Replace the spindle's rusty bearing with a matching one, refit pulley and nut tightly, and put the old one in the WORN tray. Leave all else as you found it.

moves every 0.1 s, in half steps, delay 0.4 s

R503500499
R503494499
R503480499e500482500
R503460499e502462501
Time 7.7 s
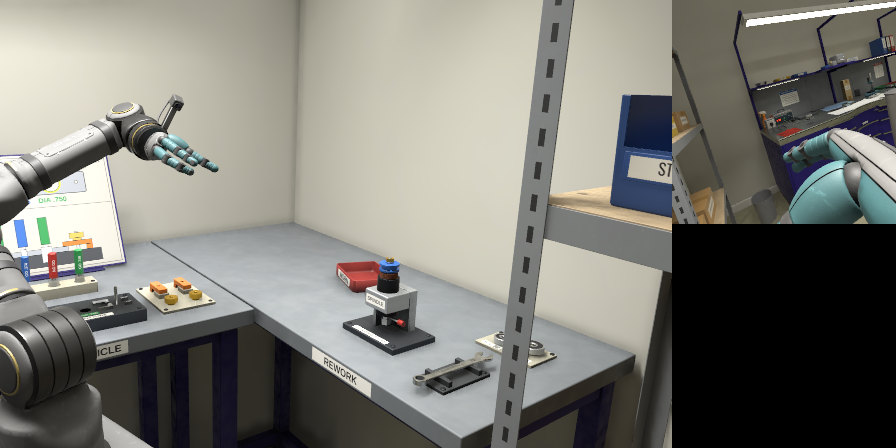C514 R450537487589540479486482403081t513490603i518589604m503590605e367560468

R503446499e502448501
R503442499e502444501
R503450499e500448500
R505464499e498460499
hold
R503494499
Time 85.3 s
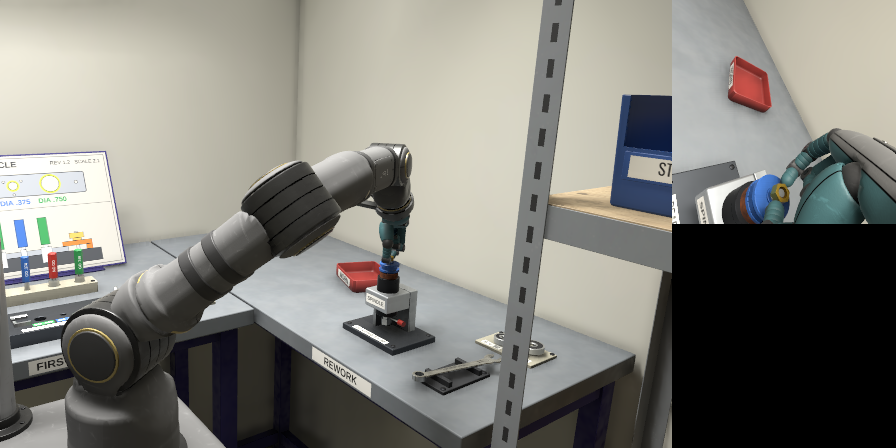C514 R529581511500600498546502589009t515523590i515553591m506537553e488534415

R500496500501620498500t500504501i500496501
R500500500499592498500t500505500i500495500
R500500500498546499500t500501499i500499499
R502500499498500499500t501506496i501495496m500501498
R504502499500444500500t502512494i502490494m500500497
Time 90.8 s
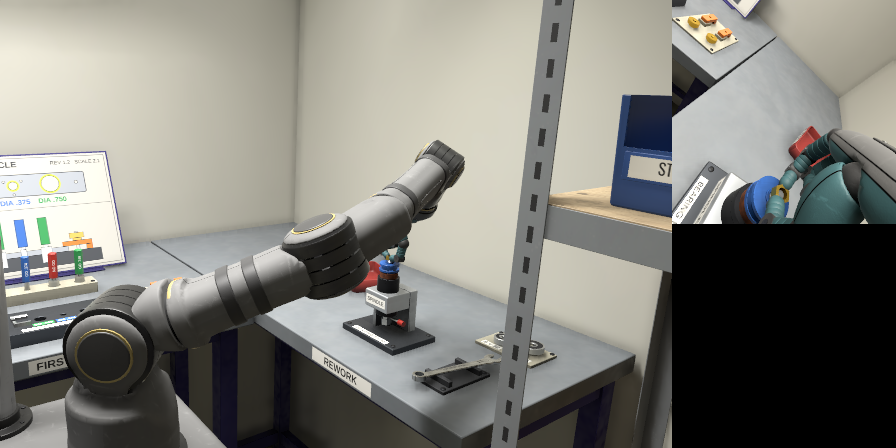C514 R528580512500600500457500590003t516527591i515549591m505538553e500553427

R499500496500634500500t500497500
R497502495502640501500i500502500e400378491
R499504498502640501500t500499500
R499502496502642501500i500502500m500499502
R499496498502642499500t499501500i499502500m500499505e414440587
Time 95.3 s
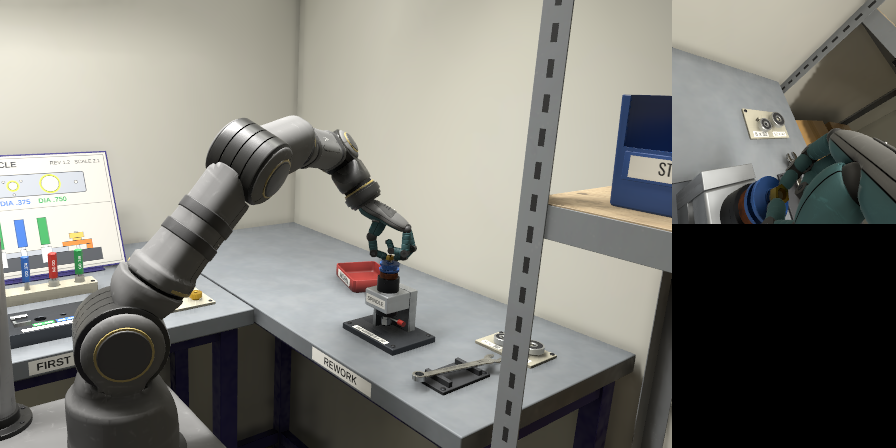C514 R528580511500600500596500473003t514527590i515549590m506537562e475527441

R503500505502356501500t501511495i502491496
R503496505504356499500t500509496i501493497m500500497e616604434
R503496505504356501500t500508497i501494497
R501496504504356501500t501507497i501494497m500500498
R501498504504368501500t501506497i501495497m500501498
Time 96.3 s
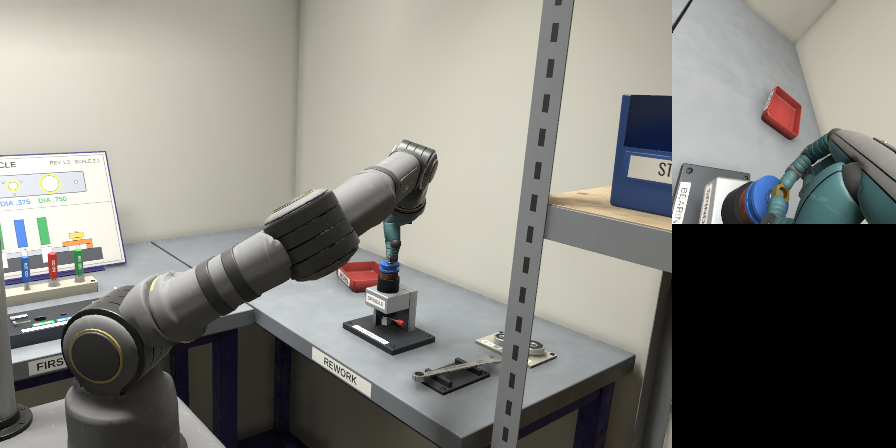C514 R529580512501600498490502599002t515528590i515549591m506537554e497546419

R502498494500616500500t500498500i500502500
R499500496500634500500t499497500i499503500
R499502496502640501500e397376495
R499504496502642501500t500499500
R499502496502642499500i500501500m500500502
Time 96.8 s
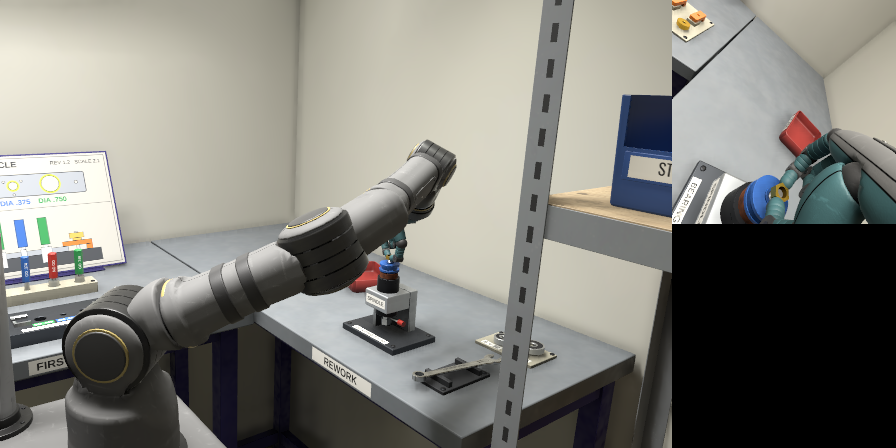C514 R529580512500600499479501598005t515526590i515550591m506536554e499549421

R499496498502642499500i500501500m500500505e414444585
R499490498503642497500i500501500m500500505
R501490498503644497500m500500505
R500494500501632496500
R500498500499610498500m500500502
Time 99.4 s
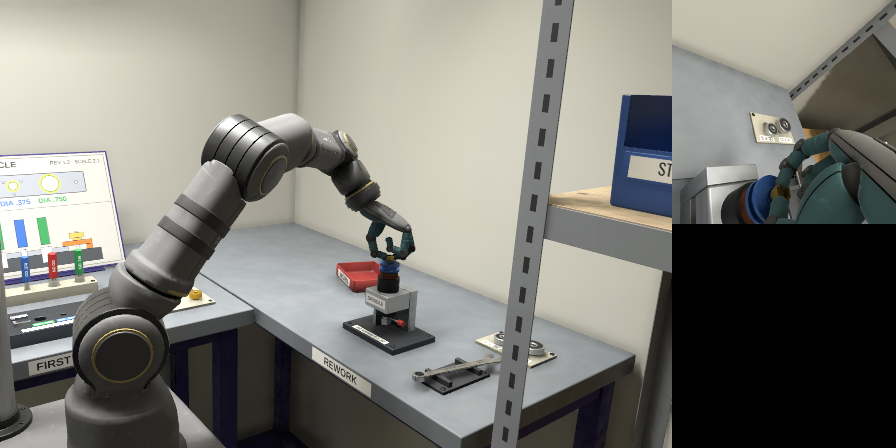C514 R528580511500600500599500486001t513529589i518547590m506536557e474526439

R503496505504356499500t500505498i500496498e614602432
R503496505504356499500m500501499
R503498505504356501500
R501500504504368501500
R499500504504390501500i501496498
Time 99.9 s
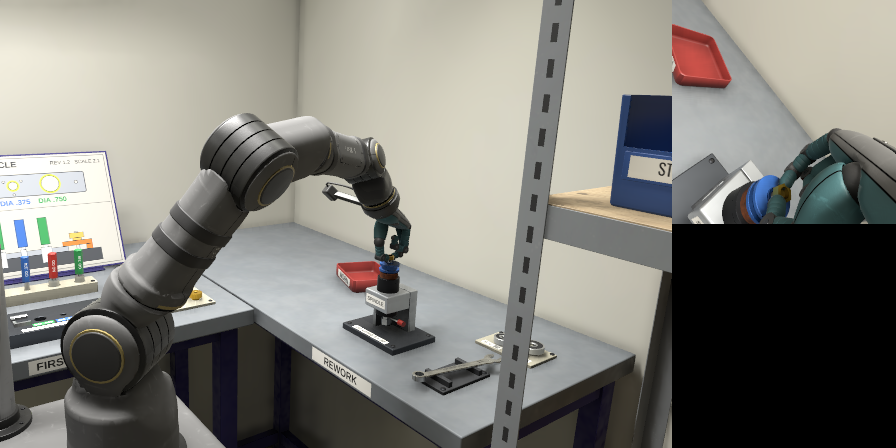C514 R529580511499600498565502576002t515528590i516549590m506537553e480527420

R499500502502430501500t500503499i500498499
R501498498500474500500t499500500i500500501
R501498496500528500500t500499500i500501500e497490474
R501498496499580502500t500498500i500502500
R502498494500616500500t500498500i500502500
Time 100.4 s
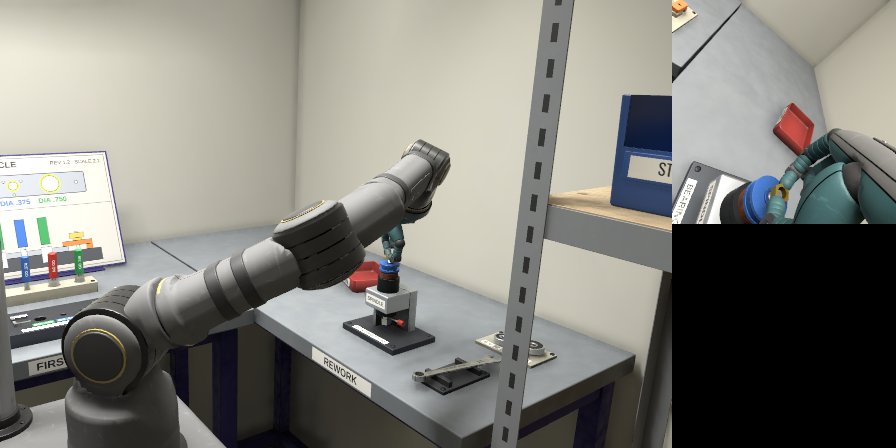C514 R529580512501600500473500596003t515527590i515549591m506538552e499549422

R499498496500634500500t500497500i500503500
R497502495502640501500t500498500
R499504496502640501500t500499500e384386539
R499502496502642501500i499502500m500499503
R501496498502642499500t499500500m500499505
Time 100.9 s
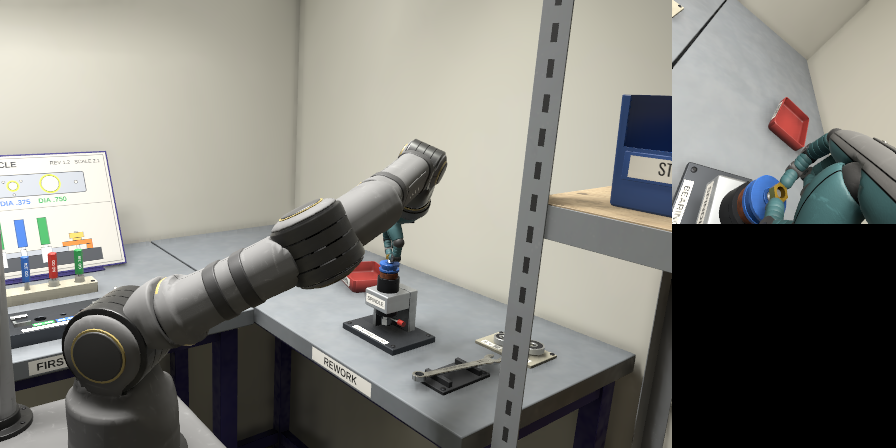C514 R529580512501600499496501600007t515525590i515551591m506538552e496545418

R501492498503644497500e452480590
R501490498501644496500m500500505e491512593
R500494500501630496500t500505500i501495500m500500506e514532592
R500498500499608498500
R498500499499570498500t500501500i500497500
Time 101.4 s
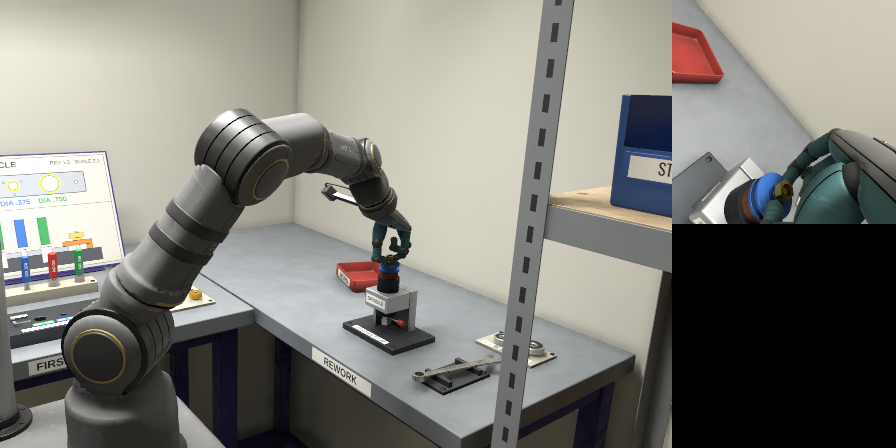C514 R528581511498600498584502555009t515524590i515554591m506537555e474523425

R501502498498526499500t500503498i500498498m499500500
R502502499498472501500t501509495i501493495m500500497
R504500501499420502500t502515492i502488492
R504500501499382502500i502490494m500500497e483464416
R504500501500364500500t502515493i500489494m500500497
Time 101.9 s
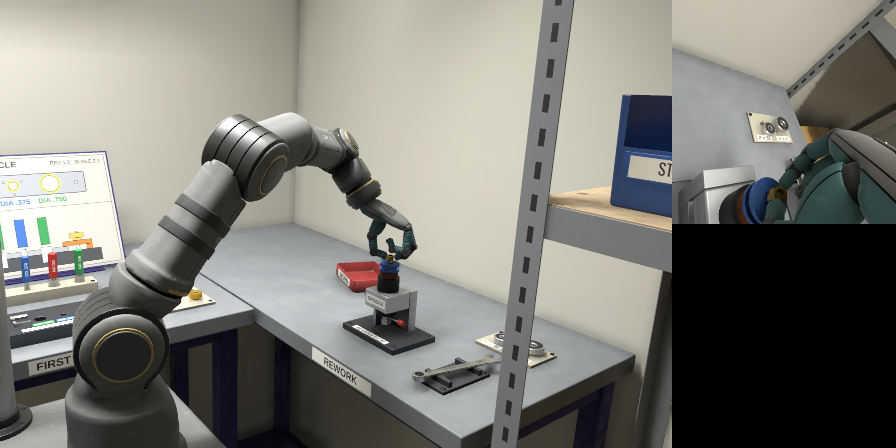C514 R528580511500600501596500472005t514526591i515550592m506537562e474527442

R503500505500358500500t503514494i497491496e522498406
R501500504500358500500t504512495m500500497
R501498504502356501500i497492496
R503496505502356501500t504508497i497494497m500500498
R503496505504356501500t503507497i497495497m500500498e620626467
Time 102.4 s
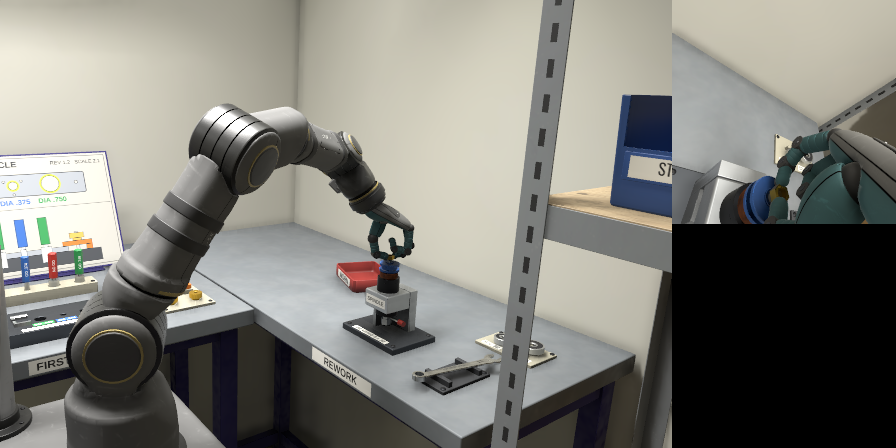C514 R529580511499600499597501524002t513528589i520548590m505537558e472523431

R503496505504356501500t502506498i499495498m500500498
R501498504504368501500t502506498i500496498
R499502502504390501500t501505498i500497499m500501499
R498502501501422502500t501504498m500501499
R498500501501456502500
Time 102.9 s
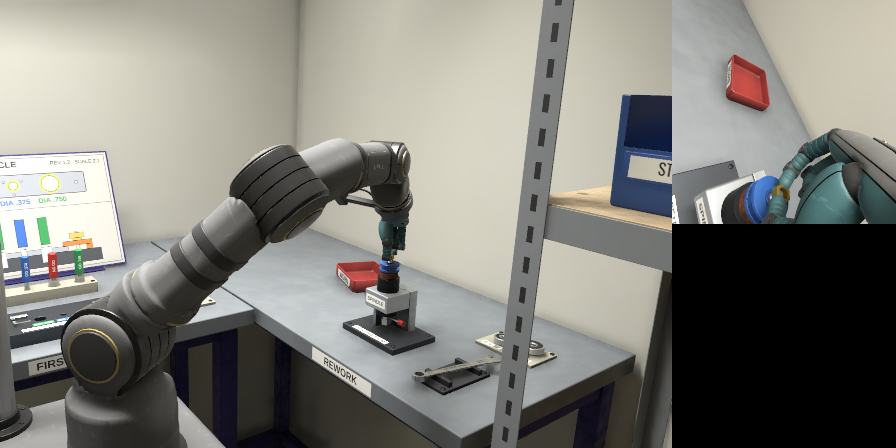C514 R529580511500600498529502596002t515528590i516549591m505537555e489535416

R498496501
R498492499i501497498
R498488499t500504499
R500484500
R500482500
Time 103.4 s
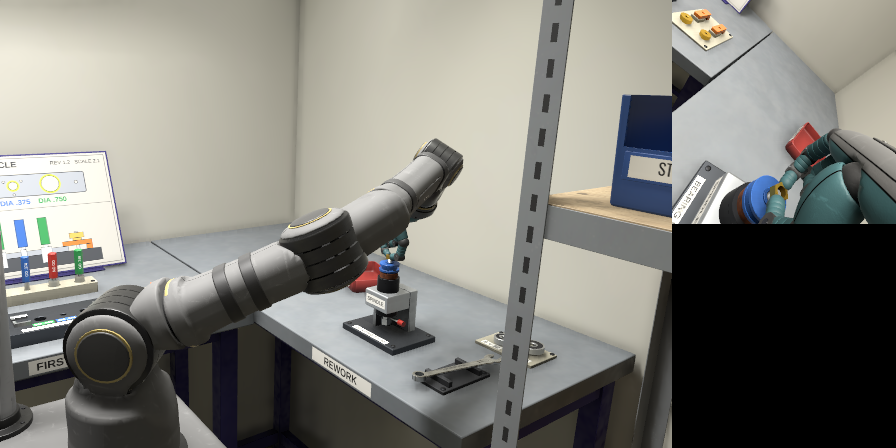C514 R529580512500600500458500591003t516528590i515549591m505538553e500552427

R500478500t500505498i501496498
R500478500t500506498i501494498
hold
hold
hold
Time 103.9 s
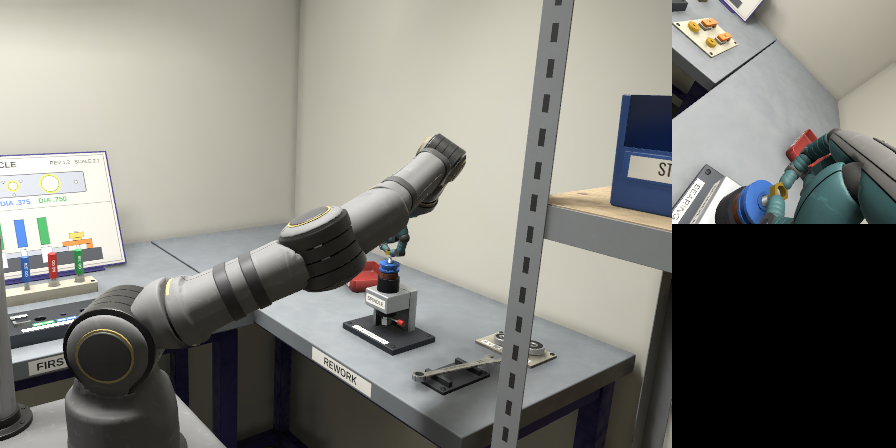C514 R529577512500600500456500590003t516528590i516549591m505538553e499551429

Rt500504498i500496497
hold
R500498500500502500500t500503499i500497498m500500501
R493496508500516500500
R484492518500530500500t500504499i501495498e495484475
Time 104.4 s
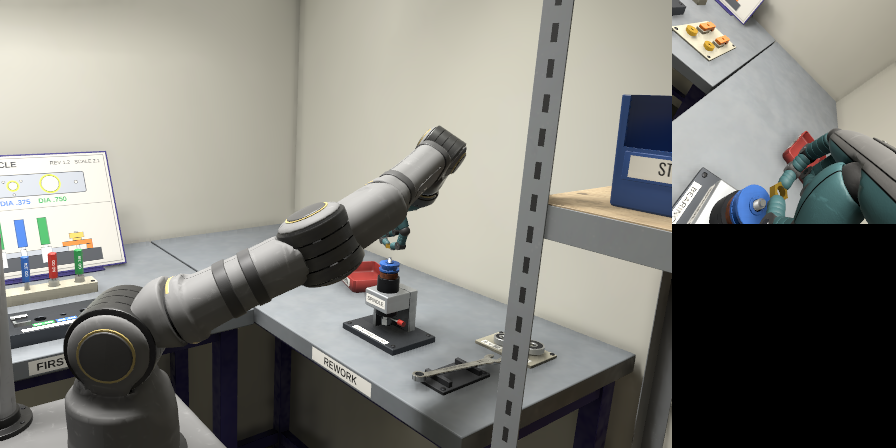C514 R528575512500600500456500590003t515528590i516549592m505538553e498550430

R476490524500540500500t500505498e491476472
R473490527500544500500m500500499e487472473
R473496527500546500500
R474506530501546498500
R474522530501546498500
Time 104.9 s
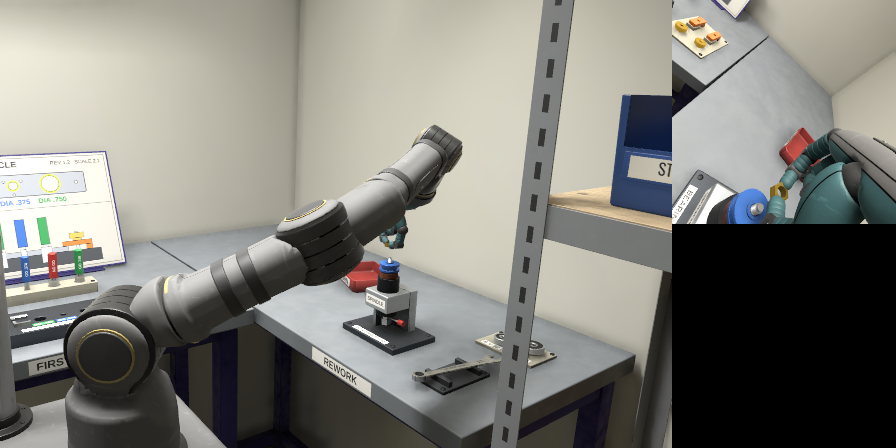C514 R527574514500600500463500593003t515528591i515549591m505538554e498549428

R474540530500544500500
R475558528502544501500t501504499
R475568528502544501500t500504499
R476574526502546501500
R473576527500546500500i501496498m500500501
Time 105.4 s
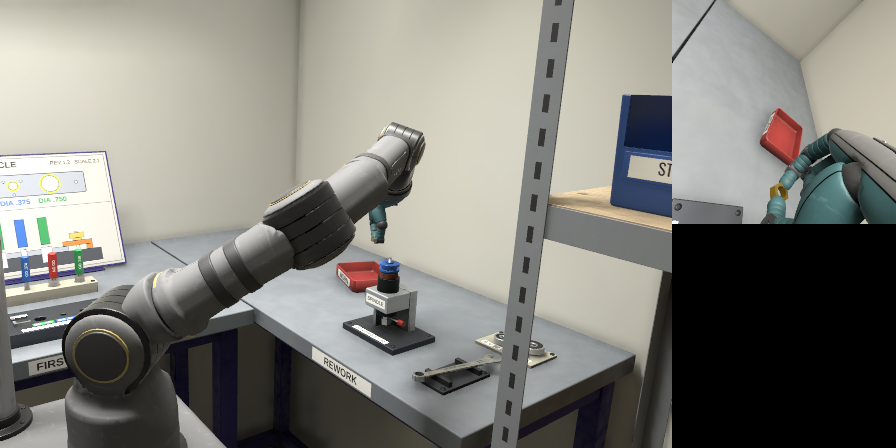C514 R522575520501600499495501600003t515528590i515549591m505538553e495542424

R475576528500546500500e465470540
R475576528500546500500e464474550
R475576528500546500500
R475576528502546501500t500504499
R474574530502546499500m500499501
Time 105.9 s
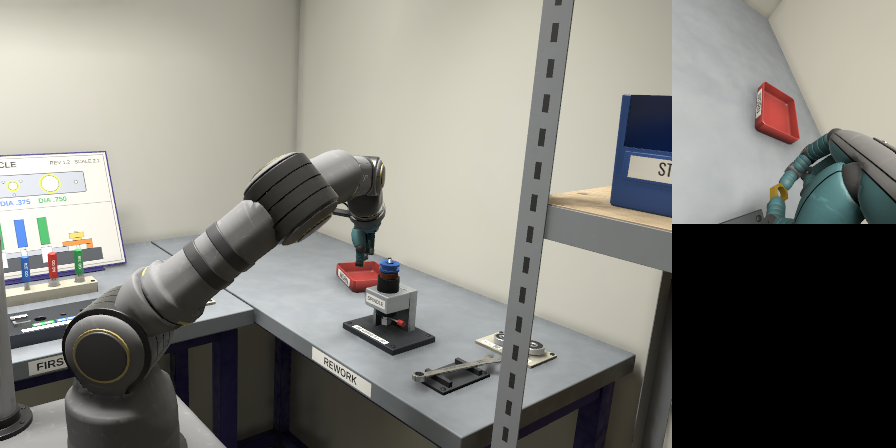C514 R516589526500600499528501596003t515528591i516549591m505538553e489535425

R476574526502542499500
R482566520501530498500i500497498
R491554510500518500500t501503498
R497536503
R500522500
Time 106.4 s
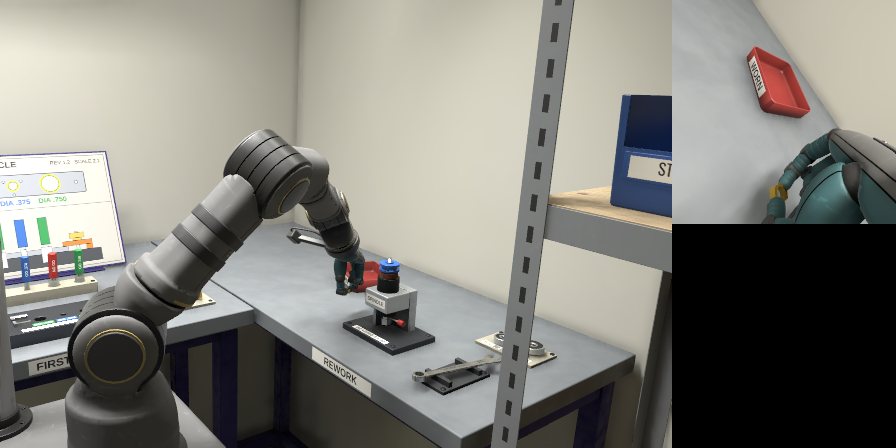C514 R511606532500600499558501581003t514528591i516549591m505538554e481531438

R500512500t500505499i501495498
R502508499t500504499i501496498
Rt500501500i500499500
R502506499t500499500i500501500
Rt500498500i500502500
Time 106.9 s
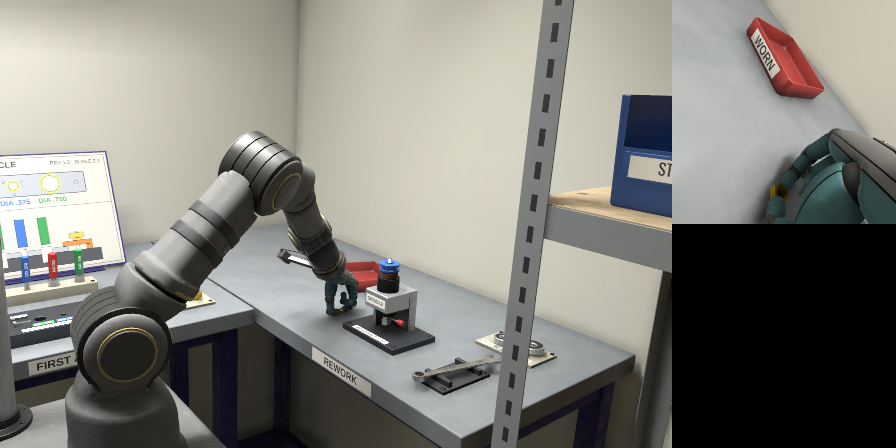C514 R508616535500600499569501572003t515528590i515549591m505537555e478532446

Rt500497500i500503500
R501506498t500496501i499503501
Rt500493501i499507501m500500501
Rt499493502i498508502m500500504
Rt499493502i498509502m500500505
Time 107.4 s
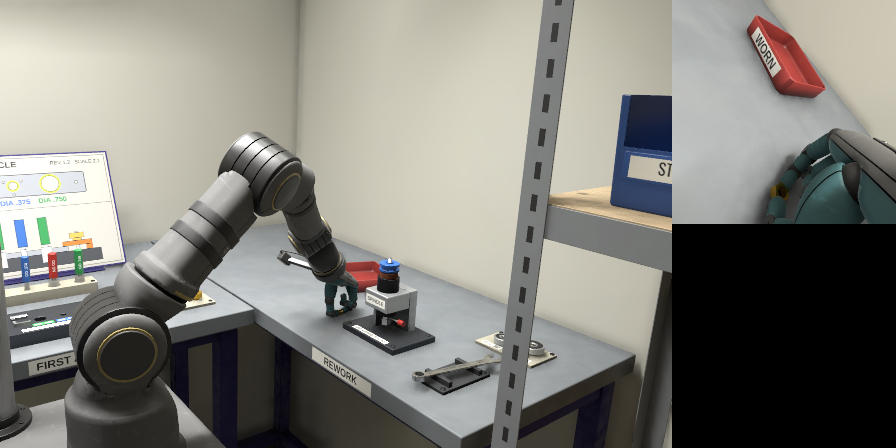C514 R508617535500600500569500572004t515527590i516550590m505537555e478532446

Ri498507502m500500505
R502504499i499506502m500500504
R502498499t500499500i500502501m500500503
R502488499t500503500i500497500m500500501
R501468498t500507498i501493498m500500498
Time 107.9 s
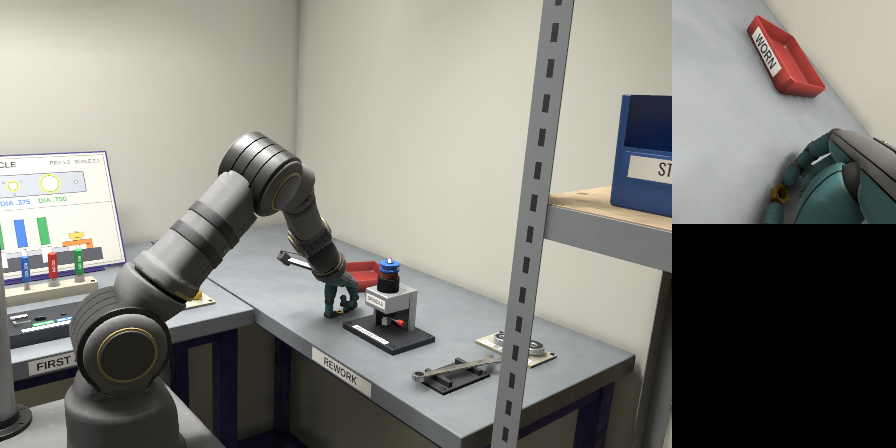C514 R508617535500600500569500572012t514522590i515555590m505537558e478532446

R500450500t501511497i502489496e497488480
R501440498t500499501i499502502m500500501e496486478
R500442500i499506503e496488480
R502458499
R501478498
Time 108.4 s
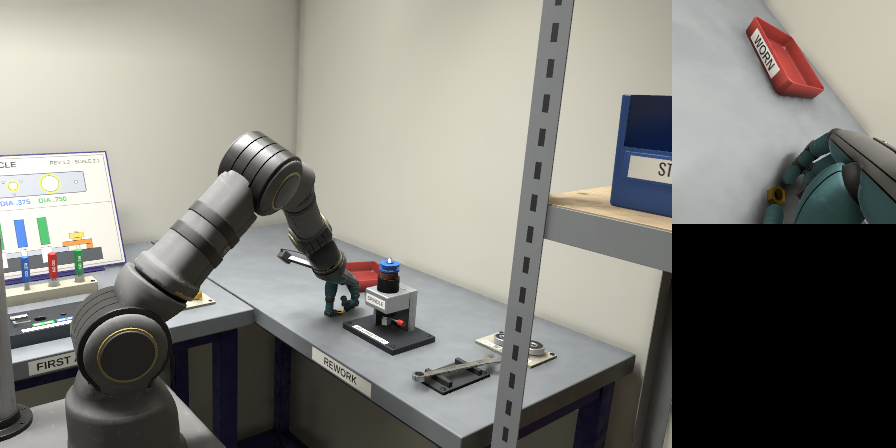C514 R508616535500600499569500572013t514521590i514557591m505537562e478532446

hold
hold
hold
hold
hold
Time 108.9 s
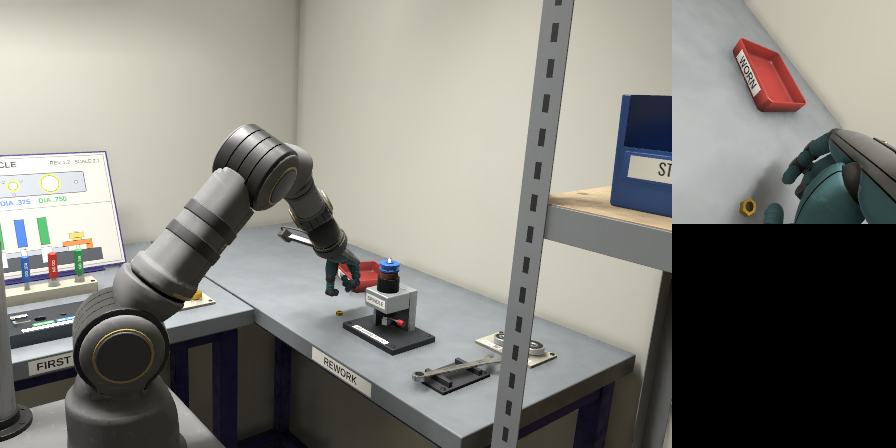C514 R508605535500600499569500572012t514522591i514557592m505537562e477530442

hold
R502498499
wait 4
Rt500498503i500503505m500500504
Rt501489510i500513511m499504519
Rt501478513i501524512m499524537
Rt501474510i503526507m499544537
Rt499479503i504515502m500544522
Rt498489499i505505500m502532506
Rt498494498i503503499m501516500
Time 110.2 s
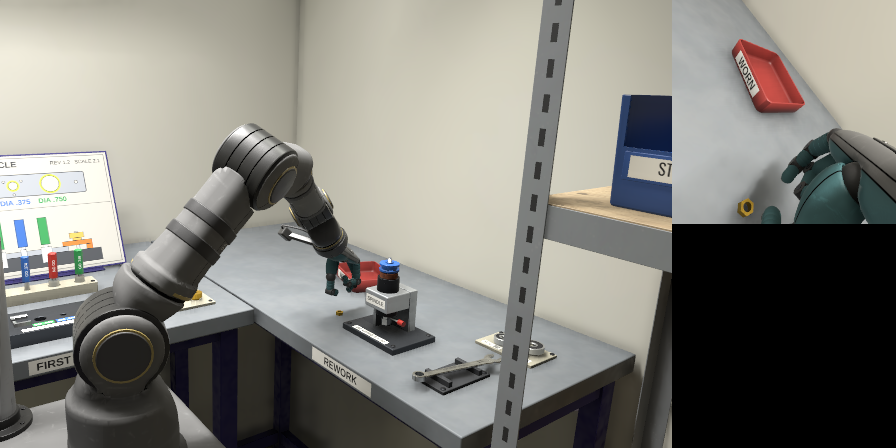C514 R508605534500600499569501572018t514519595i514562598m505536569e477529442

Rt499497499i502503499
hold
hold
hold
R519468478500506500500t500508501i500494501m500497500
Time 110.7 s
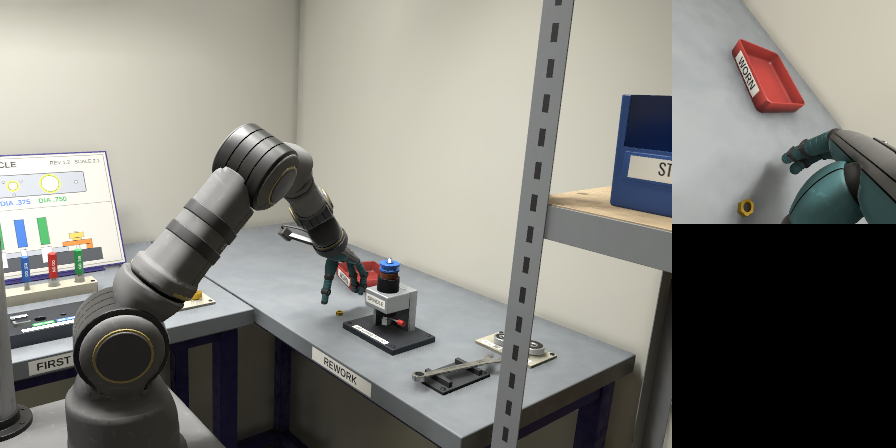C514 R508605534500600499569501572081t514491603i519587605m505587605e477529442

R538436455500514500500t500514501i500488501m500491500
R554410439500518500500t500516501i500485501m500487500
R557402434500520500500t499507500i500489500m500487500
R557402434500520500500t499505500i500495500m500495500
R557402434500520500500i500497500m500495500
R558410430500520500500t500506500m500499500e480480461
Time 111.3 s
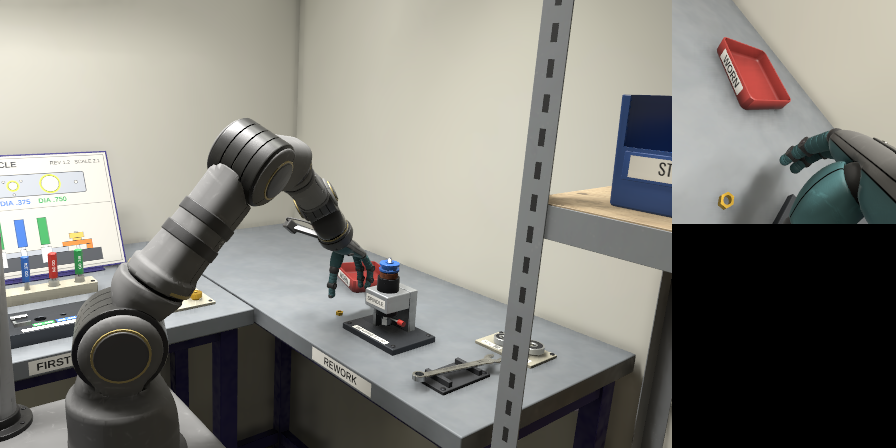C514 R512599530500600499572500569070t513499604i520580605m505583605e476528439

R558420432500520500500t500501500i500499500m500498500
R542446450m500498500
R523472473500508500500
hold
hold
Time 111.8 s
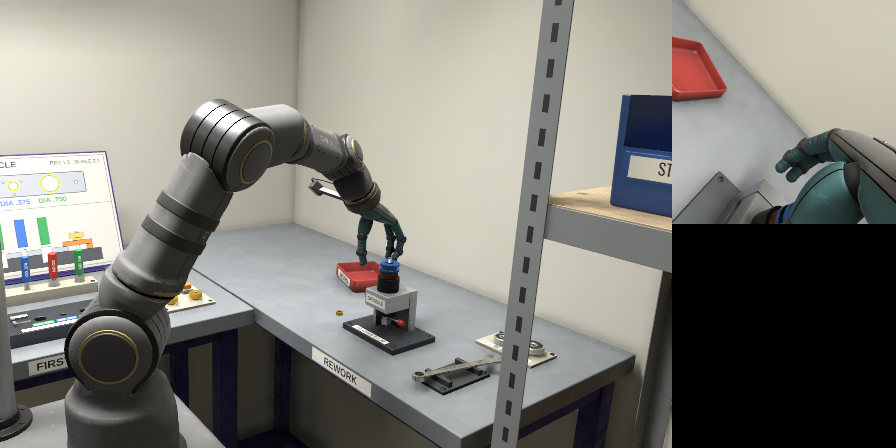C514 R524578516500600500582500558052t512508604i520572605m505574605e471522430

hold
hold
R502514499
R502528499
R502538499
R502536501
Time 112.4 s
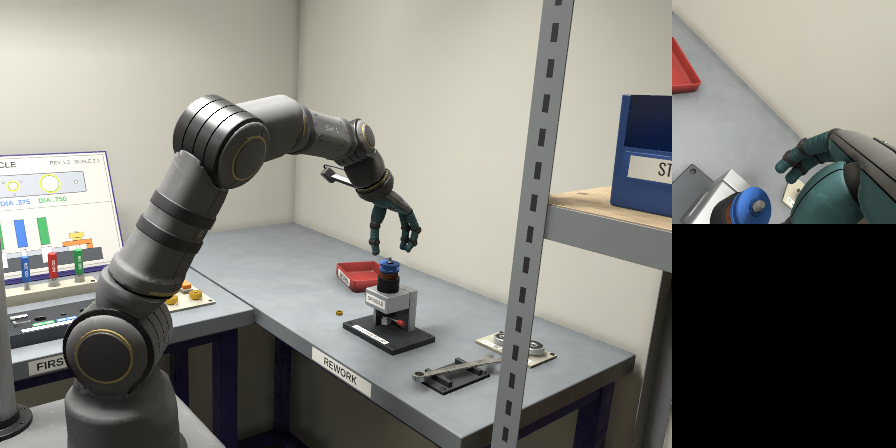C514 R528573511500600500584500554052t512507604i520572605m505572605e469520427

R502528501
R500520500
hold
R501504498
hold
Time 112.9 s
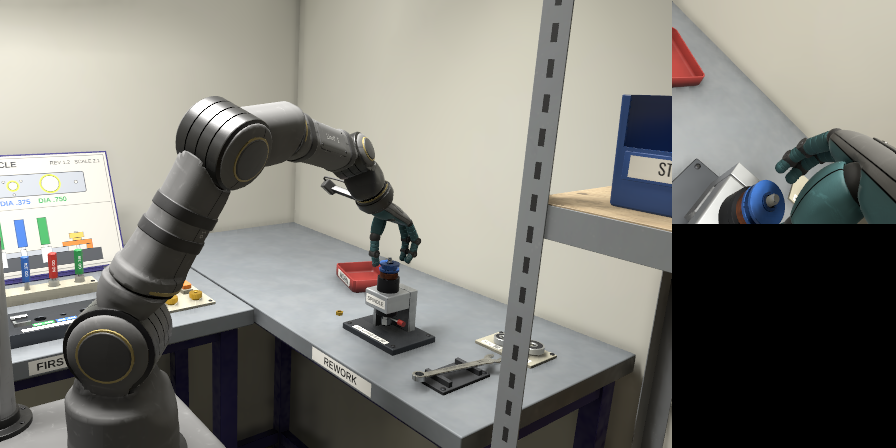C514 R529579511500600500584500554052t512507604i520572605m505572605e470521427

Rt500503500i500497500m500497500
Rt500506500i500495500m500495500
Ri500495500
Rt500505500i500495500m500495500
Rt500504500i500495500m500495500
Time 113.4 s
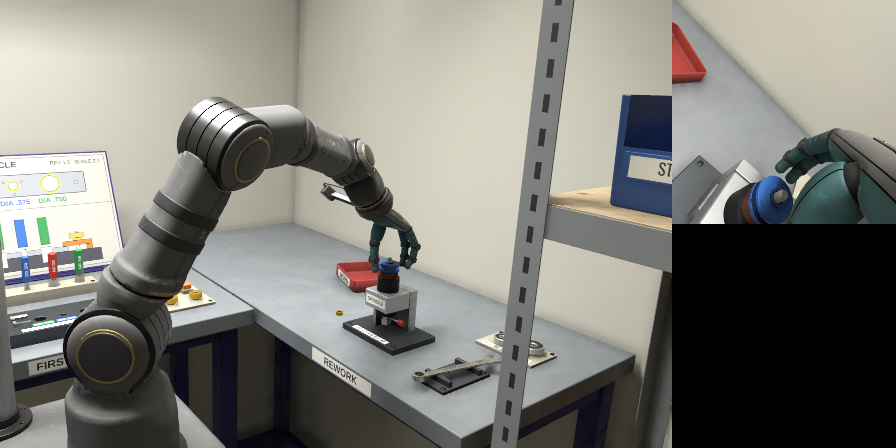C514 R529581511500600500584500554052t512507604i520571605m505572605e470521427

Rt500504500i500495500m500495500
Rt500504500i500495500m501495500
Ri500495500m501495500
Rt500499500i500495500m500495500
Ri501500500m500495500
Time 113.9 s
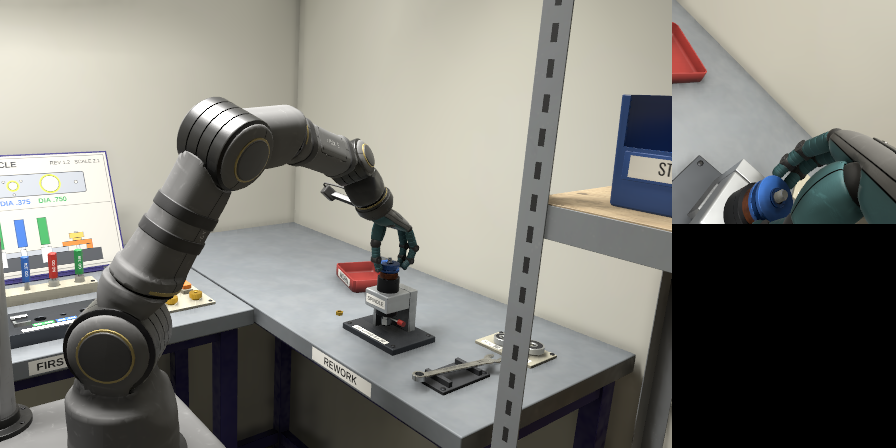C514 R529581511500600500584500554037t513514604i520564605m505564605e470521427

Ri500501500m500495500
R500500500t501505500i500497500m500499500
Rt501511499i499494499m500497499
Rm500497498
Rt500508499
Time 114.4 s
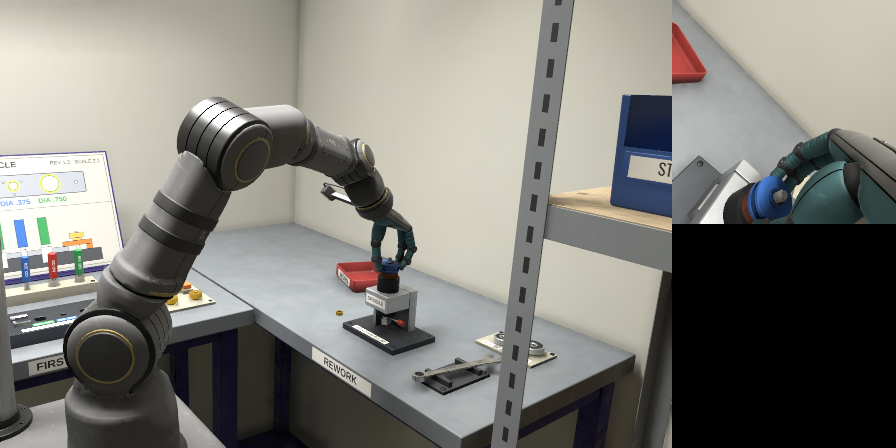C514 R529581511500600500584500554032t512514604i520560606m505558605e470521427

R500492500t501509498m500495498
R500484500t501510498i499494498
R502476501t501511498
R500472500
R500472500m499494498
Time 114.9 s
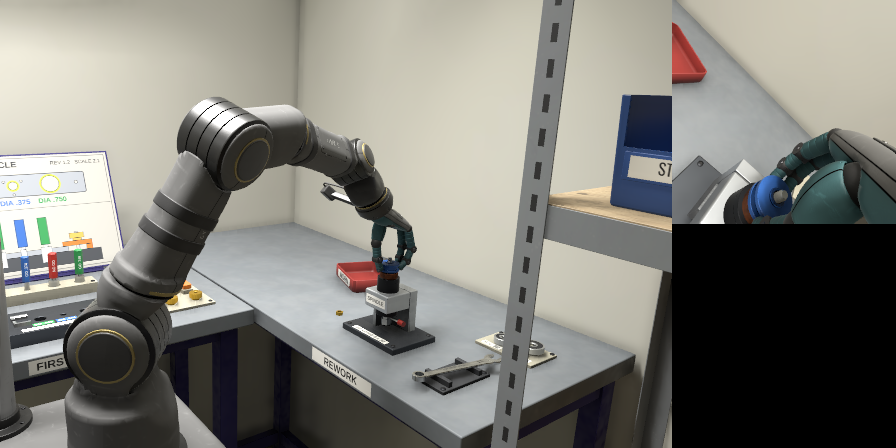C514 R529581511500600500584500554029t512516605i520558605m506557605e470521427

R501472498t501511498
R502472499t501512498
R502474499i500494499
R501482498
Rt501513497i499493499
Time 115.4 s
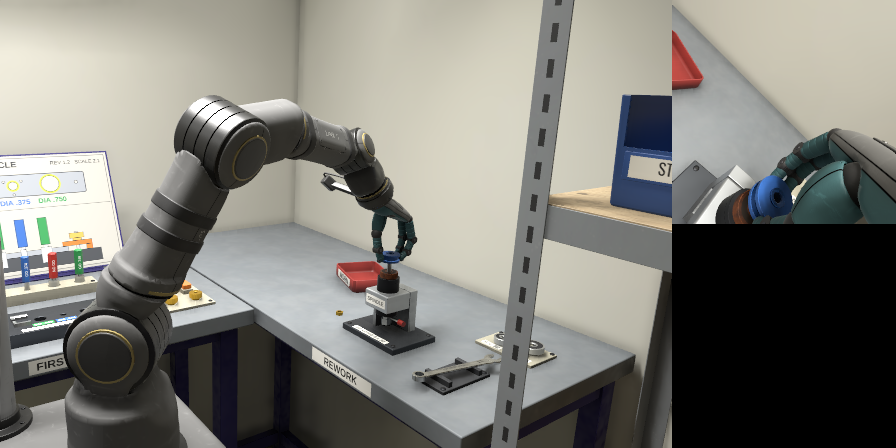C514 R528576511500600500584500554028t512517604i520558605m505557605e469520427

hold
R502498501
Rt501513497m500494498
Ri499492498
R494504519500496500500t501514497m500493498
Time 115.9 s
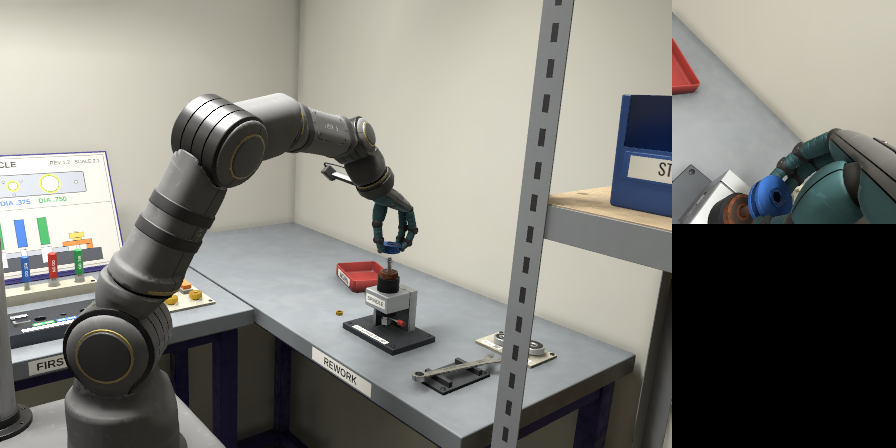C514 R528572511500600500584500554028t512517604i520558605m505557605e469520427

R483510556500490500500
R475530584500486500500e543532544
R475556593500484500500
R474580586500484500500
R476592581500486500500
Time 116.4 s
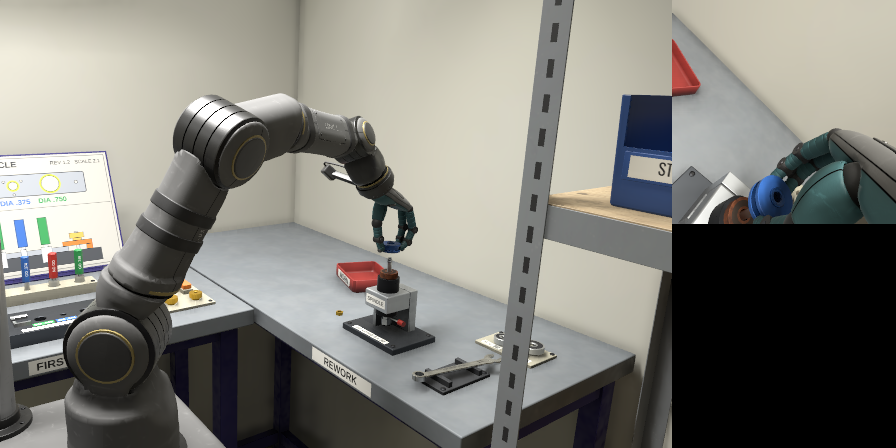C514 R528572513500600500584500555028t512517604i520558605m505557605e469520427

R475598576500486500500
R477598577502486501500
R478598575502486501500
R479596571502486499500
R483586558501490498500
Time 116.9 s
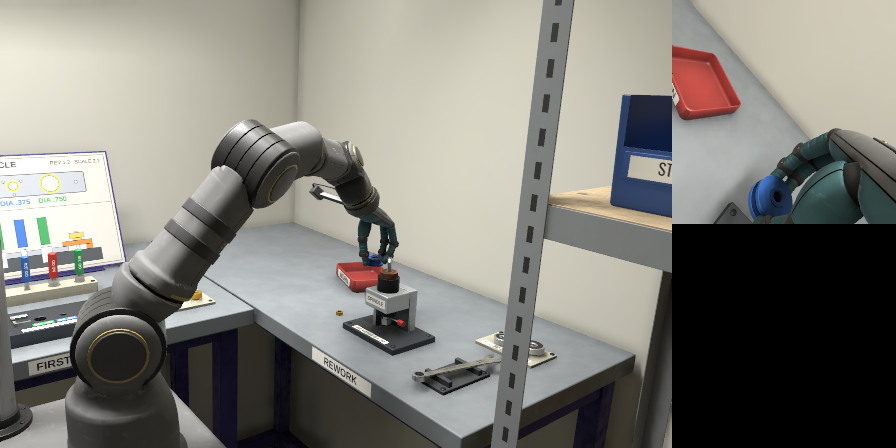C514 R522586531500600499577501563028t512517604i520558605m505557605e478528438

R490570535e513542535
R495548515500496500500e509526517
R499528504502498501500e507514506
R500514500e503506503
R501510498
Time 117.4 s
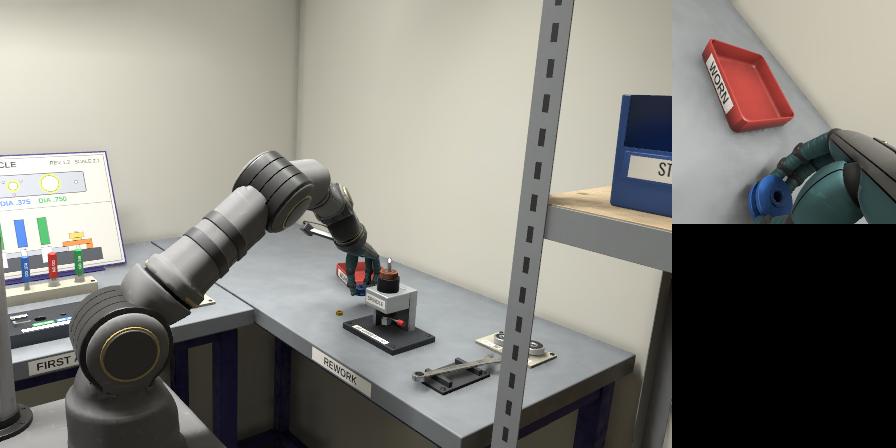C514 R518605545500600500571500570028t512517604i520558605m505557605e482539451

R501508498t500507499i500496499m500497499
Rt501500500i500499500m500499500
Rt500499500i500501500m500501500
Rt500499500i500502500m500502500
Rt500499500i500503500m500503500
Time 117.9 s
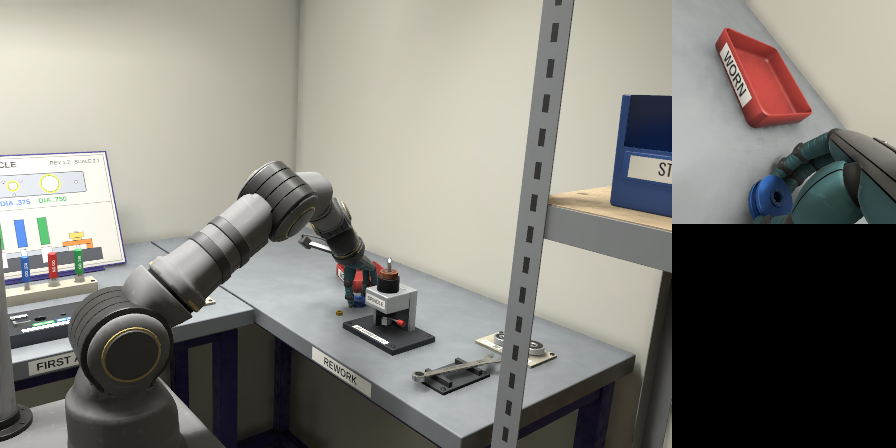C514 R517612547500600500570500571028t512517604i520558605m505557605e483543454

Rt500498500i500503500m500503500
Rt500492500i499510500m500511500
Rt500490500i499514500m500512500
Rt500493500i500514499
Rt500498500i500509499m501505500
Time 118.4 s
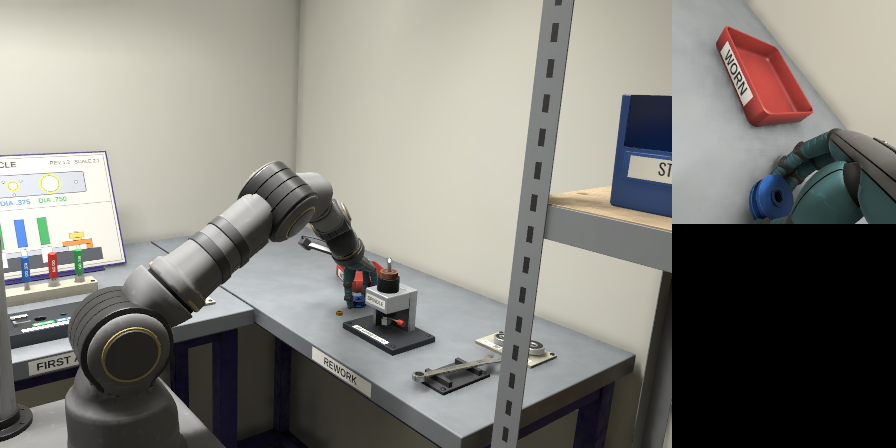C514 R517613547500600500570500571033t512514604i520561605m505560605e483543454

Ri501500500m501503500
Ri500496500
hold
hold
R502458499t501502500i500499500m500500501
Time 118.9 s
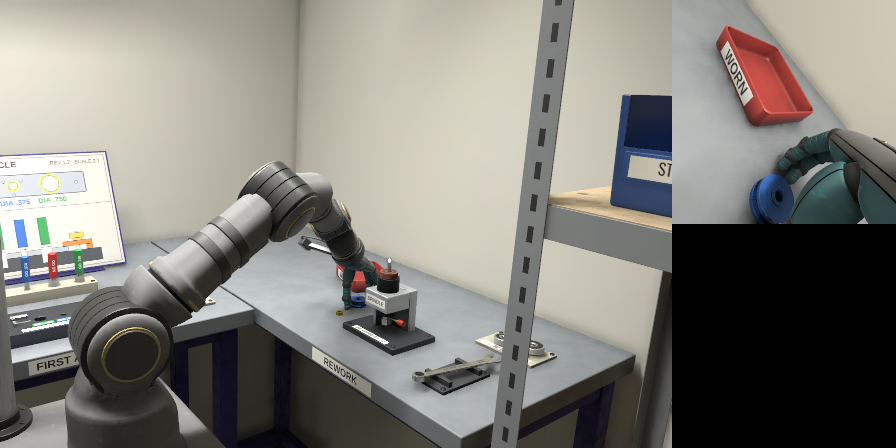C514 R517613547500600500570500571055t512506604i520576605m505571605e483543454

R502418499t501507500i500496500m500497500
R501384498t501513499i500493500m500493499
R501376498t501518498i500490500m500490498
R500374500t500496500i500501500m499500500
R502378494m500503501
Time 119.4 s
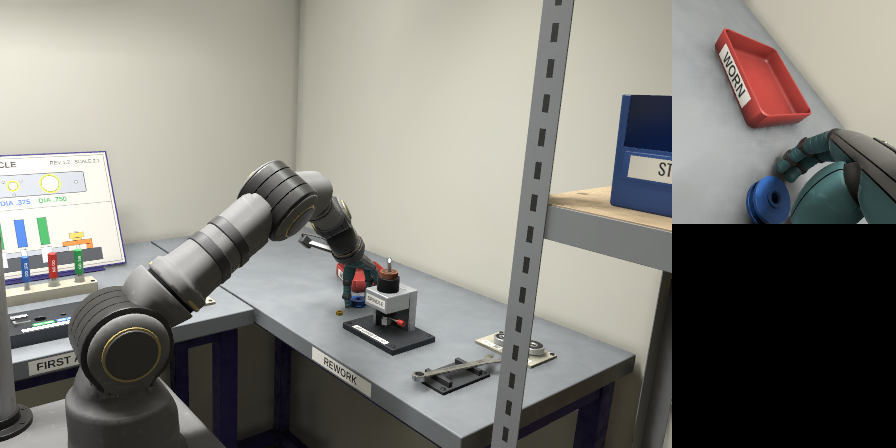C514 R518610547500600500570500571052t513508604i520572605m506573606e483542454

R507390475500504500500e491476483
R515410450500510500500
R524442419500514500500
R530472398500518500500
R534492385500520500500
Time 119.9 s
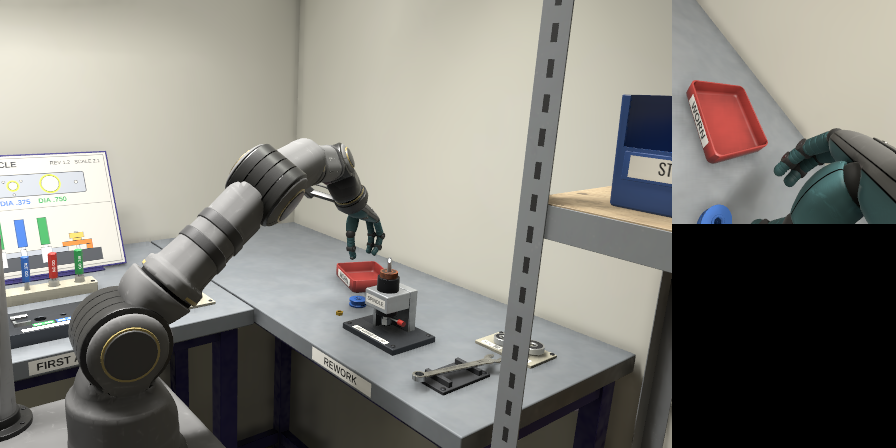C514 R518584547500600500570500571044t513512604i520568605m505568605e480537451

R535498381499522502500
R535502383498522501500
R532508391498520501500e464466439
R523524423e477480460
R512538460e491494481
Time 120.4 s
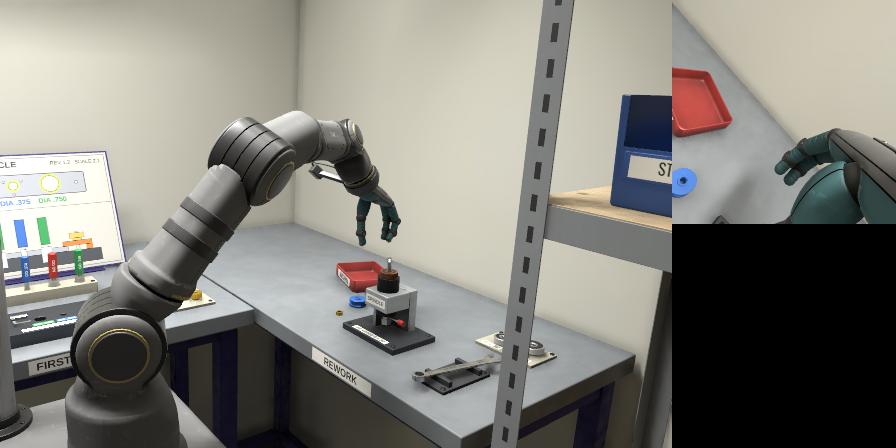C514 R523575529500600501578499562048t513509604i520569605m506569605e476527439

R504544487500502500500e503502497
R501538498
R501528498
R501520498
R502512501
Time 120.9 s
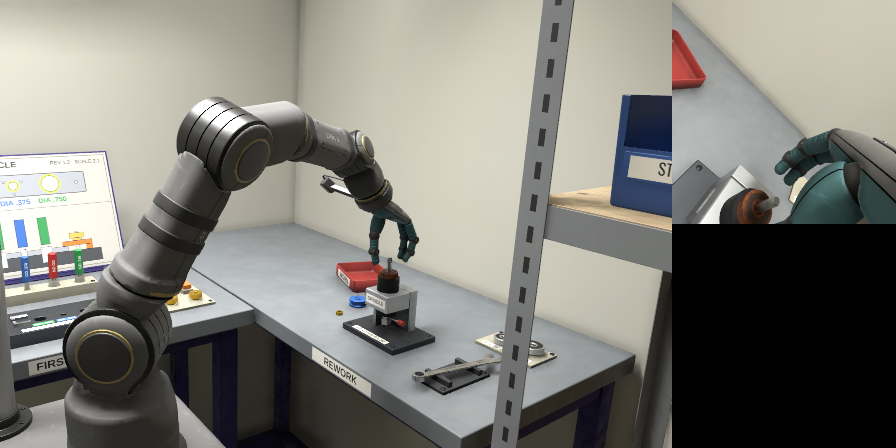C514 R528579512500600500584500554048t513509604i520569605m506569605e470521427

hold
hold
Rt500504500i500497500m500497500
Rt500506500i500495500m500495500
Rm500495500
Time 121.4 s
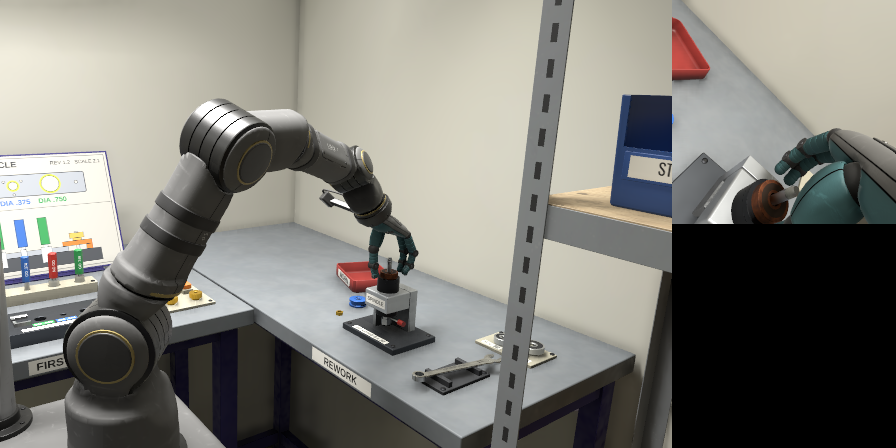C514 R528584512500600500584500554048t513509604i520569605m506569605e471521427

Rt500505500i500496500m500495500
Rt500504500i500495500m500495500
Rt500504500m500495500
Rt500504500i500496500m500495500
Rt500504500i500496500m500495500
Rt500499500i500496500m500499499
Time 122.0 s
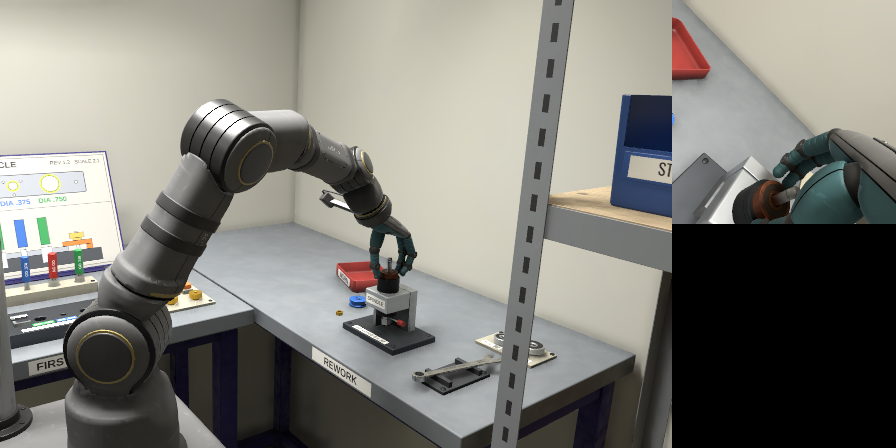C514 R528584512500600500584500554037t513515604i520564605m506564605e471521428

Ri500496500m500500499
Rt500501500i500501500m500498499
Rt501513497i500497499m500493498
Rt502525493i499492498m499488496
Rt502530489i498487496m499484494
